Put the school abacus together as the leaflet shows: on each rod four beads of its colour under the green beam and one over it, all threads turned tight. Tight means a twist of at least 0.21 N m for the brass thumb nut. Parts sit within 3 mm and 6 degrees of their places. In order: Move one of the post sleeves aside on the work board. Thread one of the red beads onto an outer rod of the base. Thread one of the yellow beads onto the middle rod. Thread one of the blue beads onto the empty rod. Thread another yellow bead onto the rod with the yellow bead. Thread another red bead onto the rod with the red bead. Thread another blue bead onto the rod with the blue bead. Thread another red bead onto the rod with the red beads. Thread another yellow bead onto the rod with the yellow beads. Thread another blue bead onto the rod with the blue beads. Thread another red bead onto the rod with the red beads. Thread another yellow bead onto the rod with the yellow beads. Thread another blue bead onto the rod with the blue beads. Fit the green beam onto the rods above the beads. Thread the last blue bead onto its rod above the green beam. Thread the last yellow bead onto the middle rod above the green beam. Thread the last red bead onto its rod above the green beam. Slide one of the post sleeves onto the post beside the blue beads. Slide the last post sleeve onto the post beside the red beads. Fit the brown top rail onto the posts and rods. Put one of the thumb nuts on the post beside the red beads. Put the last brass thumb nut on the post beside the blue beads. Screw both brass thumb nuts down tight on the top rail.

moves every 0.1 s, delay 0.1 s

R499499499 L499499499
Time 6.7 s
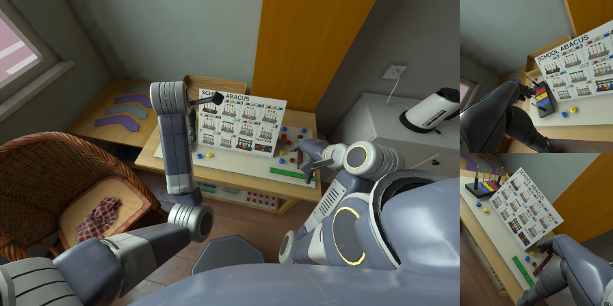C557 R562620317500600500480500598096t515488623i521606624m504606625r487607622l472604602e553632255 L473611351500600500520500402096t515512623i521394624m504394625r487393622l472396602e481615272 E489557

E491500
E468501
L500500498 E436501
R500500498 E403502
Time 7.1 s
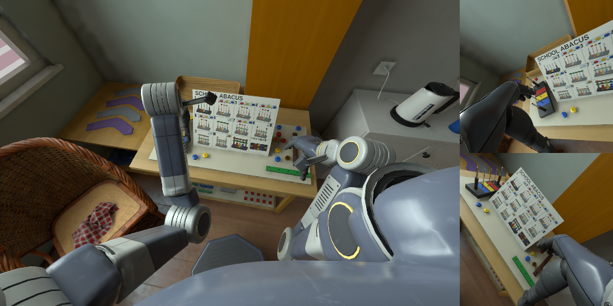C558 R556620321500600500473500596096t515488623i521606624m504606625r487607622l472604602e551632258 L464611349500600500527500404096t515512623i521394624m504394625r487393622l472396602e478615271 E485557

E377502
E364502
R500499499 E365502
E380502
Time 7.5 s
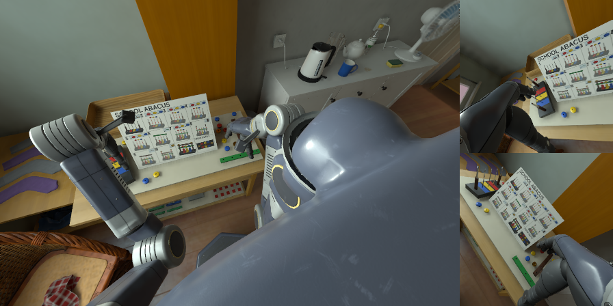C558 R506620335500600500429500570096t515488623i521606624m504606625r487607622l472604602e533632277 L413611313500600500571500430096t515512623i521394624m504394625r487393622l472396602e463615252 E455558

E407502
E442501
hold
hold
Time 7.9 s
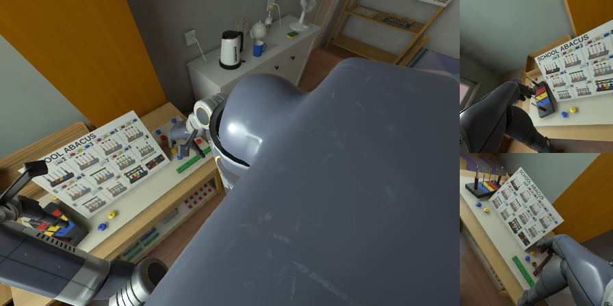C558 R468620328500600500408500538096t515488623i521606624m504606625r487607622l472604602e514632285 L390611272500600500592500462096t515512623i521394624m504394625r487393622l472396602e460615235 E432558

hold
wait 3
E501500
E515500
E541500
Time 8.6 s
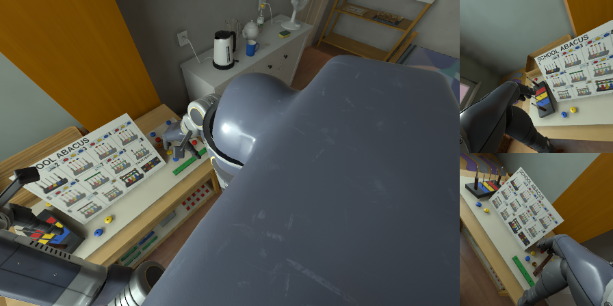C558 R466620327500600500407500536096t515488623i521606624m504606625r487607622l472604602e513632285 L389611270500600500593500464096t515512623i521394624m504394625r487393622l472396602e460615234 E431558

E575499
E606498
E628498
E637498
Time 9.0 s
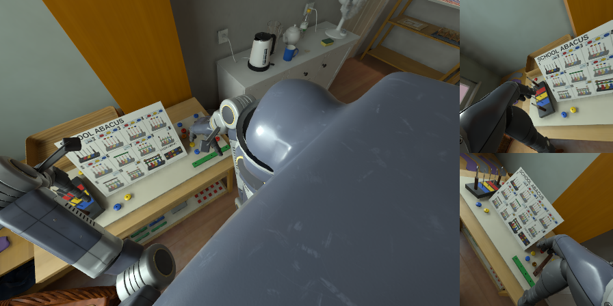C558 R485620333500600500416500554096t515488623i521606624m504606625r487607622l472604602e523632282 L398611292500600500584500446096t515512623i521394624m504394625r487393622l472396602e460615243 E443558

E632498
E613498
E583498
hold
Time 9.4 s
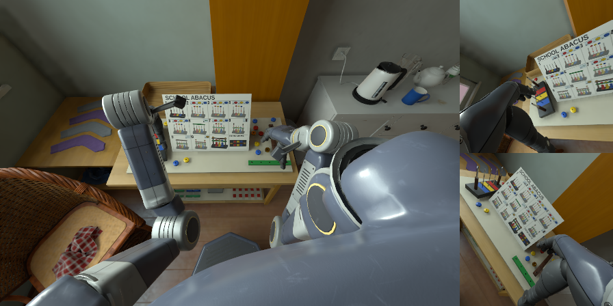C558 R542620328500600500459500591096t515488623i521606624m504606625r487607622l472604602e547632265 L447611341500600500541500409096t515512623i521394624m504394625r487393622l472396602e473615266 E476558

hold
hold
hold
hold
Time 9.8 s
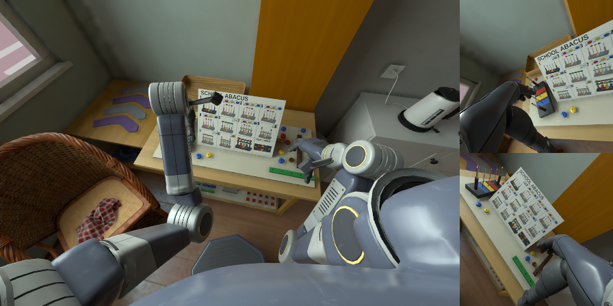C557 R562620317500600500480500598096t515488623i521606624m504606625r487607622l472604602e552632255 L472611351500600500520500402096t515512623i521394624m504394625r487393622l472396602e481615272 E488557

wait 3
Rr500497501
Ri501500500m501500500r500476499l501488505
Ri502500500m502500500r501442481l505457504
Ri502500500r502441455l507438480
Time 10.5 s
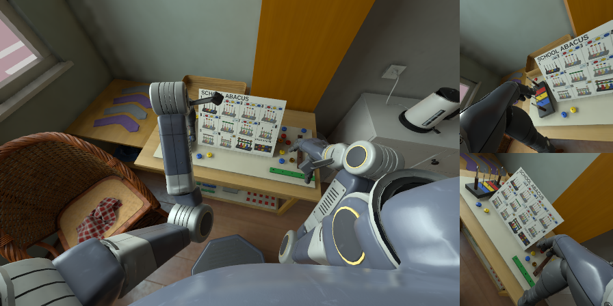C557 R562620317500600500480500598096t515488623i521606624m504606625r487599623l472602604e552632255 L472611351500600500520500402096t515512623i521394624m504394625r487393622l472396602e481615272 E489557

Rr503463450l505451456
Rl503479458
Rr501499489
Rl500501492
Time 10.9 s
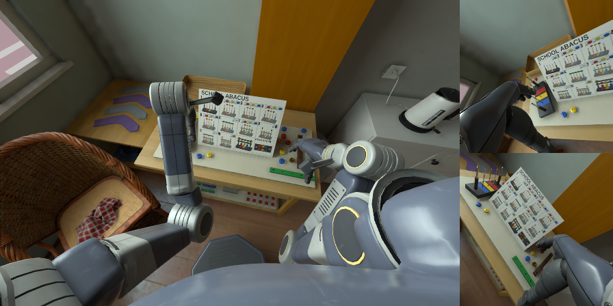C557 R562620317500600500480500598096t515488623i523606624m506606625r490540571l479538565e552632255 L472611351500600500520500402096t515512623i521394624m504394625r487393622l472396602e481615272 E489557

Rr500500498l500501497
Rr500501496l500500497 Lr500504501
Li501500500m501500500r500524499l501512505
Rr500500498 Li502500500m502500500r501558481l505543504
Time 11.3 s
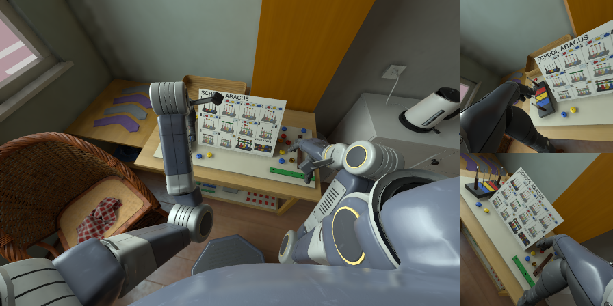C557 R562620317500600500480500598096t515488623i523606624m506606625r490540568l479539560e552632255 L472611351500600500520500402096t515512623i521394624m504394625r487394622l472396602e481615272 E489557

Li502500500r502559455l507562480
Lr503537451l505549456
Ll503521458
hold
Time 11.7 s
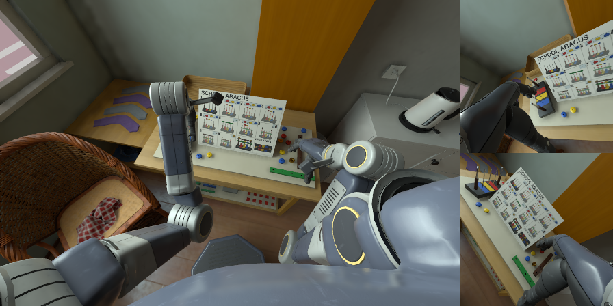C557 R562620317500600500480500598096t515488623i523606624m506606625r490540566l479539559e552632255 L472611351500600500520500402096t515512623i523394624m506394625r490460576l479462574e481615272 E489557

Ll500499492
R499500499 L499500499r500499495l500499496
R499505499e500505500 L499505499e500505500
R499512498e500513501 L499512499e500513501
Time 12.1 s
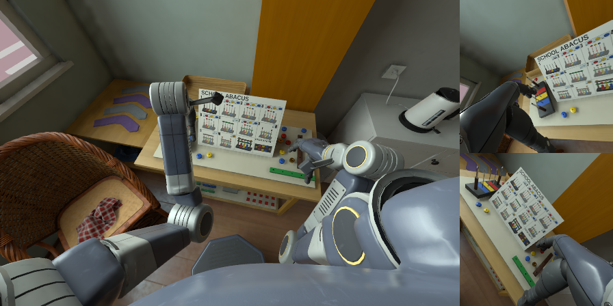C557 R562620317500600500480500598096t515488623i523606624m506606625r490540566l479539559e552632255 L472611351500600500520500402096t515512623i523394624m506394625r490460568l479461560e481615272 E489557

R500519498e500519500 L500519499e500519500
R500524499e499521494 L500523499e499522498
R499525499e499520492 L500525499e498523497
R499521499e500520497 L499522498e499521499
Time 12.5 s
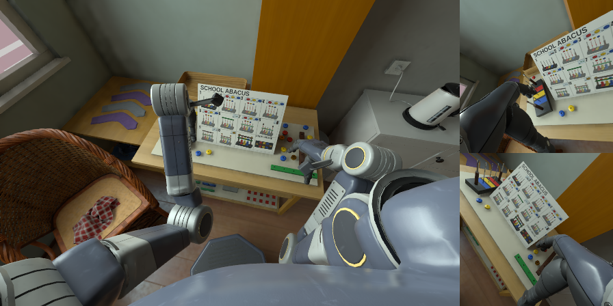C557 R562622317500600500480500598096t515488623i523606624m506606625r490540566l479539559e552631253 L473613351500600500520500402096t515512623i523394624m506394625r490460566l479461560e480615272 E489557

R500518499e500520501 L499519498e500520500
R500518498e500520502 L499518499e500519501
R499519498e500520501 L499518499e500519501
R499520499e500520500 L499519499e500520500
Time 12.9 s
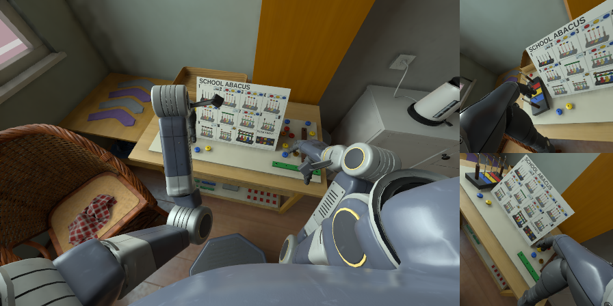C557 R562622317500600500480500598096t515488623i523606624m506606625r490540566l479539559e552631252 L472613351500600500520500402096t515512623i523394624m506394625r490460566l479461560e480615272 E489557

R500520499e500520500 L499520499e500520500
R500517499e501520504 L500518499e501519501
R499512499e502520513 L500512498e502516504
Re501512511
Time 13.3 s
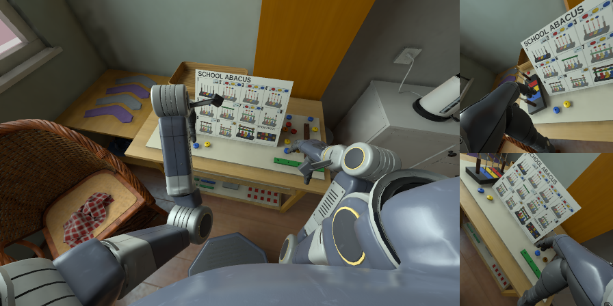C557 R562622317500600500480500598096t515488623i523606624m506606625r490540566l479539559e552631252 L473612351500600500520500402096t515512623i523394624m506394625r490460566l479461560e480615272 E489557

L499500499
hold
hold
hold
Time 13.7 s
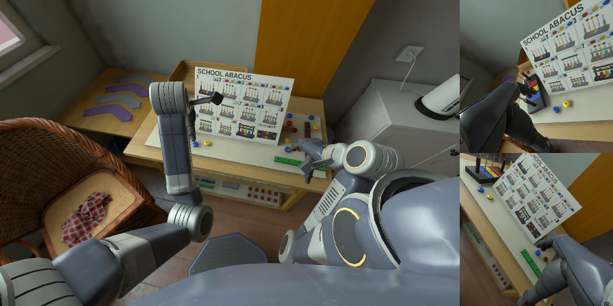C557 R562620317500600500480500598096t515488623i523606624m506606625r490540566l479539559e552632255 L472611351500600500520500402096t515512623i523394624m506394625r490460566l479461560e481615273 E489557

hold
B499498502
B496494507
B494490512
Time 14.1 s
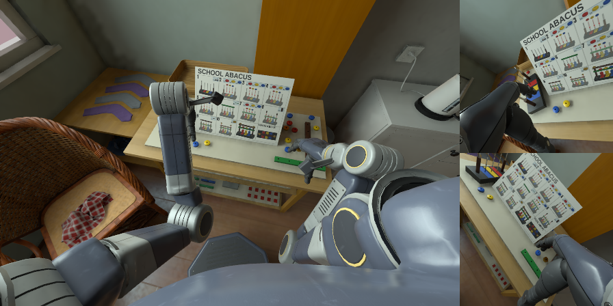C557 R562620317500600500480500598096t515488623i523606624m506606625r490540566l479539559e553632255 L473611351500600500520500402096t515512623i523394624m506394625r490460566l479461560e481615272 E489557

B491486516
B489482521
B486478526
B484474530
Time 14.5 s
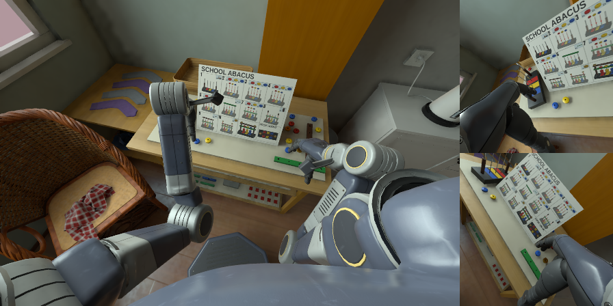C557 R562620317500600500480500598096t515488623i523606624m506606625r490540566l479539559e552632255 L473611351500600500520500402096t515512623i523394624m506394625r490460566l479461560e480615273 E489557

B482470534
B480467539
B478463543
B477460546
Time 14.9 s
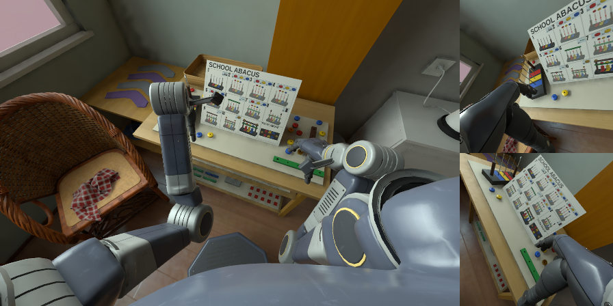C557 R562620317500600500480500598096t515488623i523606624m506606625r490540566l479539559e551632255 L473611351500600500520500402096t515512623i523394624m506394625r490460566l479461560e480615274 E489557

B475457550
B473454554
B471450557
B470448560
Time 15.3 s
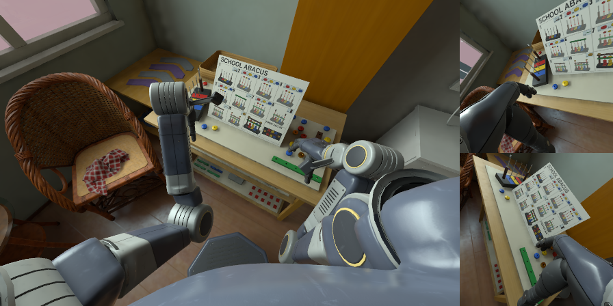C557 R562620317500600500480500598096t515488623i523606624m506606625r490540566l479539559e551632255 L473611351500600500520500402096t515512623i523394624m506394625r490460566l479461560e479615274 E489557

B469446562
B468443565
B467441567
B467440569
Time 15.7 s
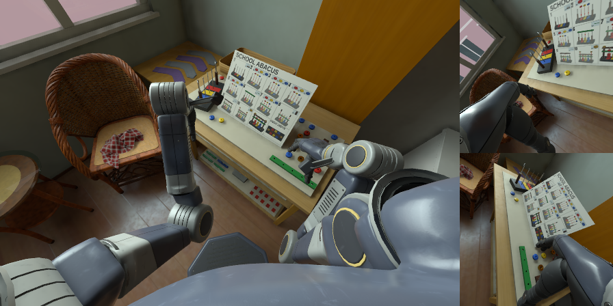C557 R562620318500600500480500598096t515488623i523606624m506606625r490540566l479539559e550632255 L473611351500600500520500402096t515512623i523394624m506394625r490460566l479461560e479615275 E489557

R501500499 B466439570
B465437572
B464436573
B464435574
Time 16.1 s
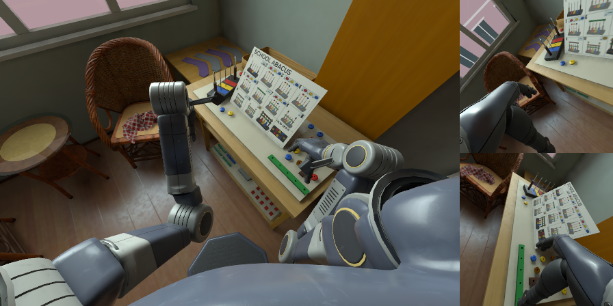C557 R562620318500600500480500598096t515488623i523606624m506606625r490540566l479539559e550632255 L473611351500600500520500402096t515512623i523394624m506394625r490460566l479461560e479615275 E489557

B464435574
B464435574
B465436573
B465436573
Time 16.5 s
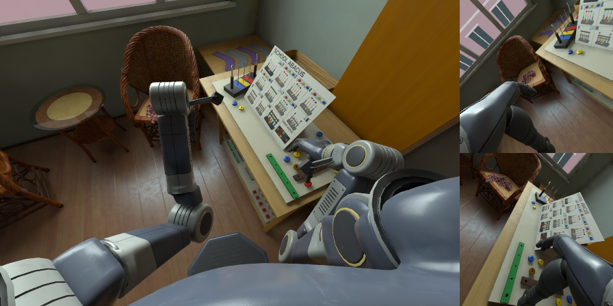C557 R562620318500600500480500598096t515488623i523606624m506606625r490540566l479539559e550632256 L472611351500600500520500402096t515512623i523394624m506394625r490460566l479461560e478615275 E489557

B465437572
B465438571
B466440570
B467441568
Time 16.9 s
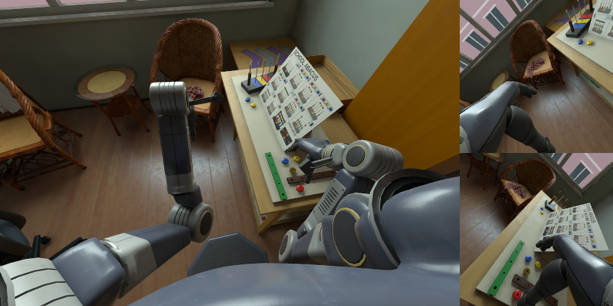C557 R562620318500600500480500598096t515488623i523606624m506606625r490540566l479539559e550632256 L472611351500600500520500402096t515512623i523394624m506394625r490460566l479461560e478615275 E489557

B468443565
B469445563
B470447561
B471450558
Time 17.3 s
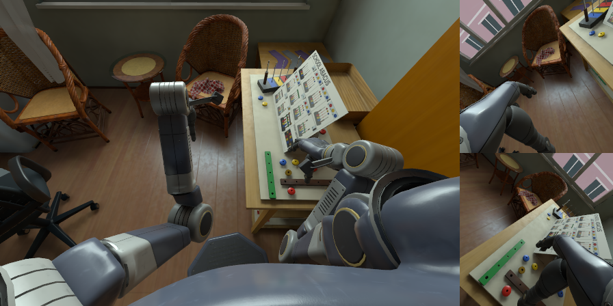C557 R562620318500600500480500598096t515488623i523606624m506606625r490540566l479539559e550632255 L472611351500600500520500402096t515512623i523394624m506394625r490460566l479461560e478615275 E489557

B473453554
B474456551
B476459548
B478462544
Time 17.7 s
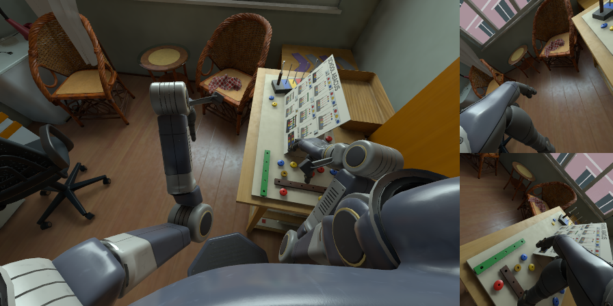C557 R562620318500600500480500598096t515488623i523606624m506606625r490540566l479539559e550632255 L472611351500600500520500402096t515512623i523394624m506394625r490460566l479461560e479615274 E489557

B480466539
B481470535
B483473531
B486477527
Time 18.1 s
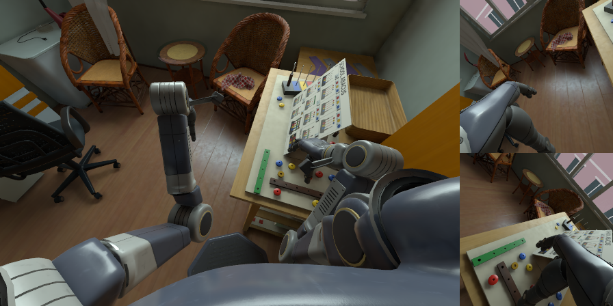C557 R562621318500600500480500598096t515488623i523606624m506606625r490540566l479539559e552632255 L472611351500600500520500402096t515512623i523394624m506394625r490460566l479461560e480615273 E489557

B489481523
B491485518
B493489513
B495494508
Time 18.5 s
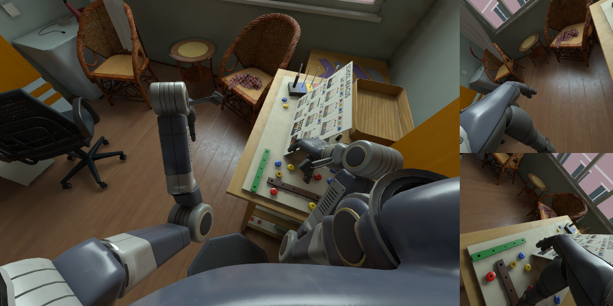C557 R562620318500600500480500598096t515488623i523606624m506606625r490540566l479539559e551632255 L472611351500600500520500402096t515512623i523394624m506394625r490460566l479461560e480615273 E489557

hold
hold
hold
hold
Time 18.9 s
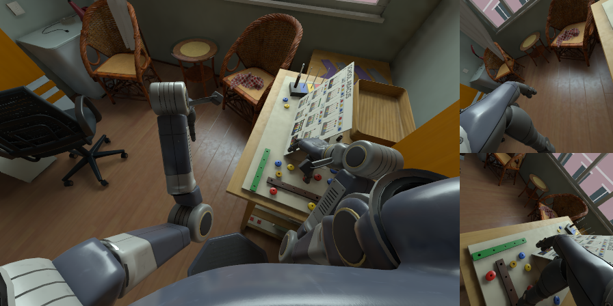C557 R562620318500600500480500598096t515488623i523606624m506606625r490540566l479539559e553632255 L472611351500600500520500402096t515512623i523394624m506394625r490460566l479461560e481615273 E489557

hold
hold
hold
hold
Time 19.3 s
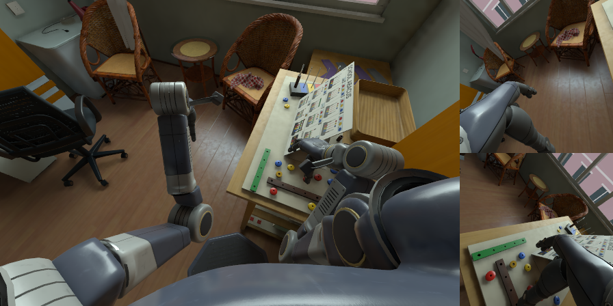C557 R562620317500600500480500598096t515488623i523606624m506606625r490540566l479539559e552632255 L472611351500600500520500402096t515512623i523394624m506394625r490460566l479461560e480615272 E489557

hold
R514507498t500507501i500489501m500492500
R530516498500501500500t500512501i500485501m500488500
R541521498t500512501i501487500m500488500
R546523499500502500500t500512500i501489500m500488500
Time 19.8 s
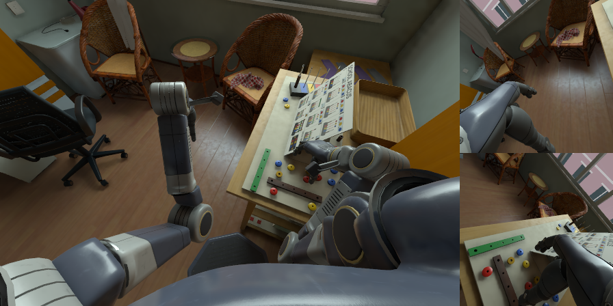C557 R569624317500600500481500598087t515494624i523595626m506599625r490540566l479539559e552632253 L472611351500600500520500402096t515512623i523394624m506394625r490460566l479461560e481615272 E489557

R548524501t500512500i500488500m500488500
R548524504501501499500t500513500i500488500m500488500
R549523507501502499500t500512500i500495500m500489500
R548521511500503499500t500504500i500496500m501495500
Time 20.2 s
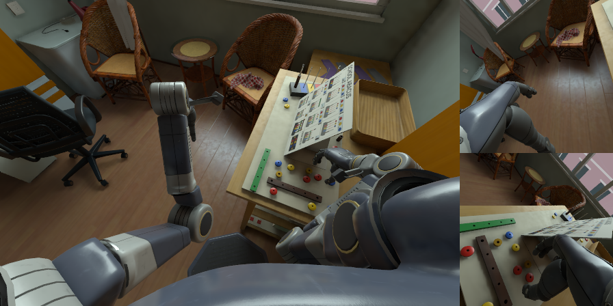C557 R589635318499600500483500598057t515510624i524580625m506584625r490540566l479539559e552632258 L472611351500600500520500402096t515512623i523394624m506394625r490460566l479461560e481615273 E489557

R547519516t500503500m501496500
R546517521500502499500
R543514527500503499500t500510499i500495499m500494499r500500498l500501499
R540512531t500502500i500498500m500498500r499500500l500501500
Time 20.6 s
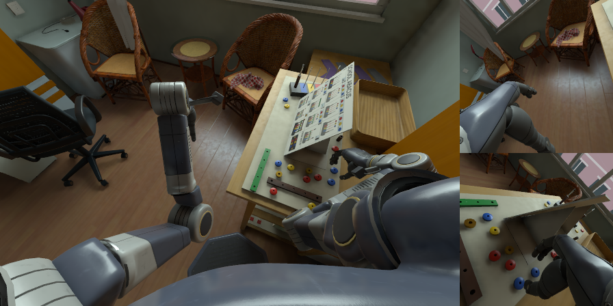C557 R610644325499600500486500599046t515516624i524576625m507577625r490540566l479539559e559630272 L472611351500600500520500402096t515512623i523394624m506394625r490460566l479461560e480615272 E489557

R534510534500502499500i500501500m500501500
R528507535r500500501l500500501
R522505536t500498500
R519504537501501498500
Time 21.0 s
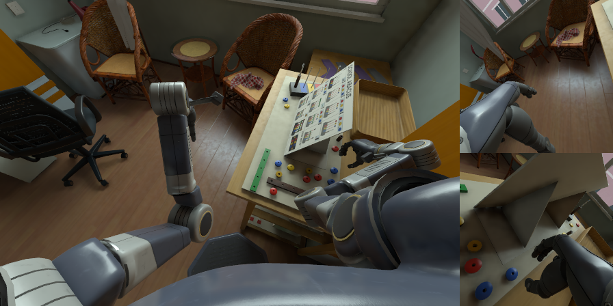C557 R625649338499600499489501599041t515519624i524575625m507576625r490540566l478540559e569624286 L472611351500600500520500402096t515512623i523394624m506394625r490460566l479461560e480615272 E489557

R516503538
R514502539501501499500
R513501539
R512501539
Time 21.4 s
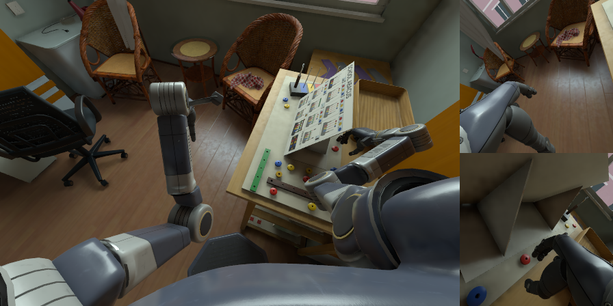C557 R634651357500600500489500599044t515517624i524576625m507577625r490540566l478539560e576617295 L472611351500600500520500402096t515512623i523394624m506394625r490460566l479461560e480615272 E489557

R511501537500501499500
R509503533
R505508525
R501511517
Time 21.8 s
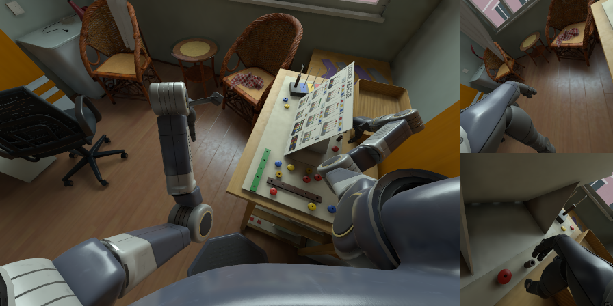C557 R640653373500600499490501599044t515517624i524576625m507577625r490540566l478539560e584607303 L472611351500600500520500402096t515512623i523394624m506394625r490460566l479461560e480615272 E489557

R498507508
R498501502
hold
hold
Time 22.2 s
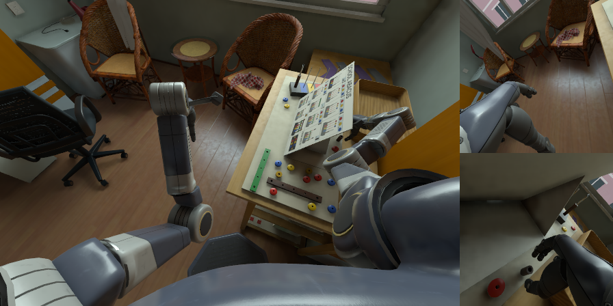C557 R640656378500600500490501600044t515517624i524576625m507577625r490540566l478539560e586605304 L472611351500600500520500402096t515512623i523394624m506394625r490460566l479461560e480615272 E489557

hold
hold
hold
R499498498
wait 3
